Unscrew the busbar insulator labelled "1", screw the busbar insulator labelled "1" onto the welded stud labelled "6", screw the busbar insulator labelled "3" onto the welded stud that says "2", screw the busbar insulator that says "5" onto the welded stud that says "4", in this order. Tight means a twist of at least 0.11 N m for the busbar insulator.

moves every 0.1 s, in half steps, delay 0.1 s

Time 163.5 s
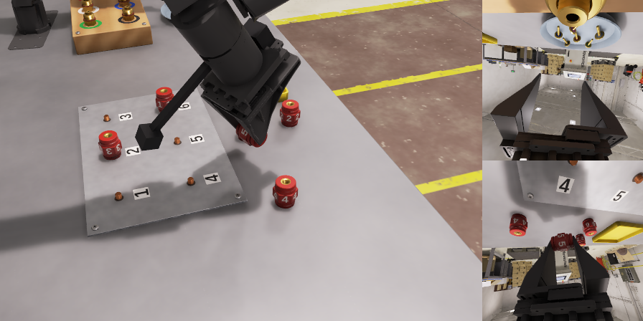C538 R502593381535585540428496570035 L464578510590542505498492600075

R434514524507462495500
R461522513503478497500
R483524506501490499500
R496514504
hold
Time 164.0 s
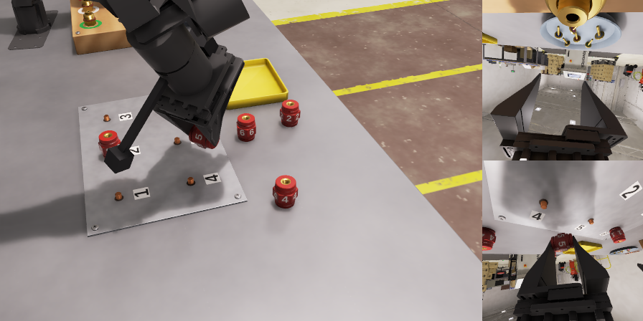C538 R488598385524583550413495549035 L464578510590542505498492600075

hold
hold
R497512506
R496522510501496501500
R498530511
R501532514503498500500
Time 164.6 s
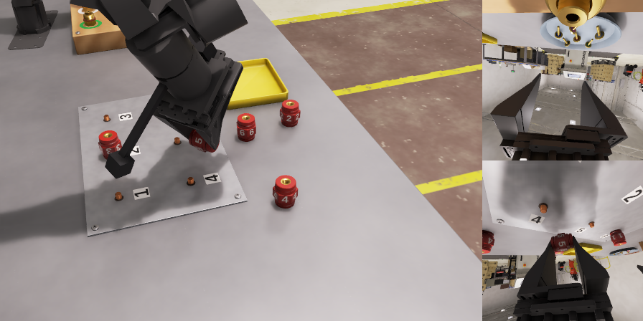C538 R488600385524583551413495548035 L464578510590542505498492600075

R499528510
R499522507
R499514504
R496516504
hold
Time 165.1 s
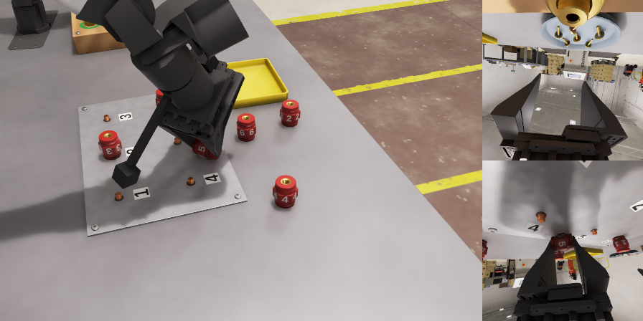C538 R489604387525582552412496548035 L464578510590542505498492600075

hold
R493512505
R495510506501498501522
hold
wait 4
R500480506501498499500
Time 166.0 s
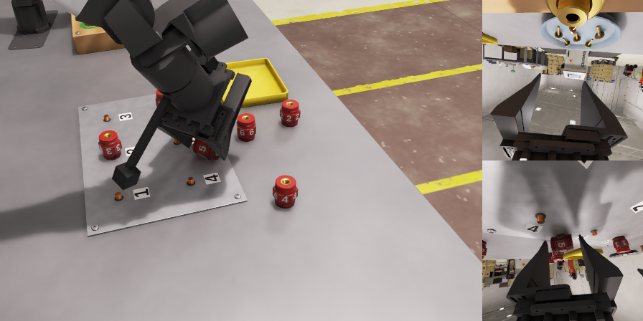C538 R488605387525582552412496548057 L464578510590542505498492600075

R503456508501500499500
R505438507497510500500
R507436504492522503500
R506454500488534508500
R504478498484544512500
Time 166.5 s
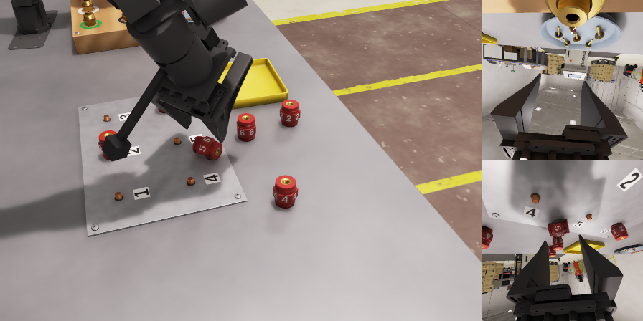C538 R488596387526585546417495556057 L464578510590542505498492600075

R501494499482550511500
R501498501483552509497
R500500500483552506500
R500498497483554504500
R501496499484554499500
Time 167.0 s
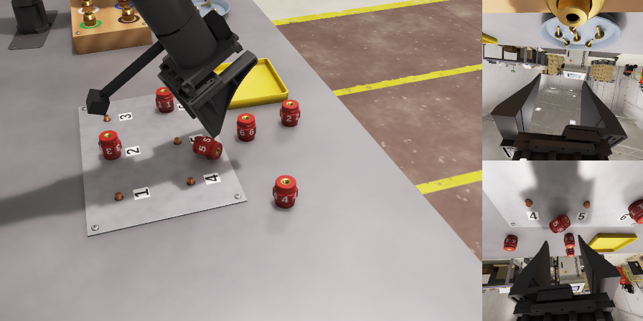C538 R488594387535592521448500586054 L464578510590542505498492600075

R503496500488552495500
R501496501490550491500
R500494500490552488500
R499494499491552483500
R500494497494550480500
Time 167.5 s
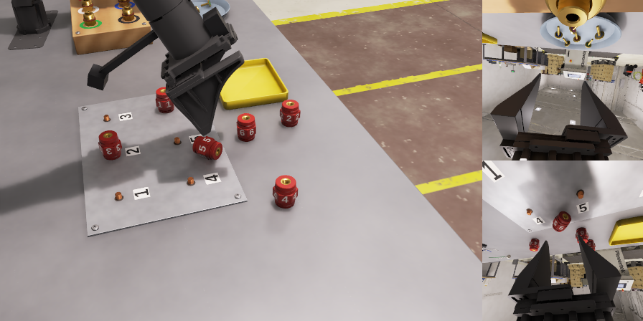C538 R489593386544589494491511599054 L464578510590542505498492600075

R498492496495548476500
R497492497497548473500
R499490499500546467500
R500490500501544466500
R500500500502536469500
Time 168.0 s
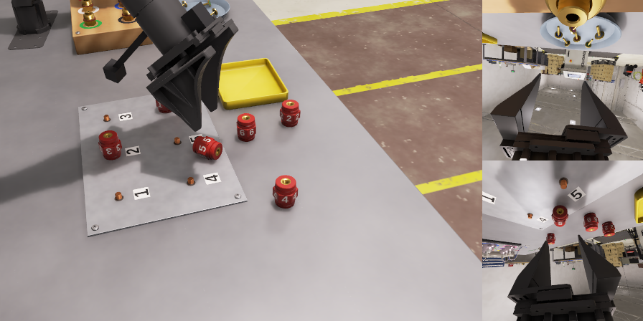C538 R489592386556578472533510594054 L464578510590542505498492600075

R499516499500526476500
R497528497498514487500
R497532497
R499526499
R497518497499502501500
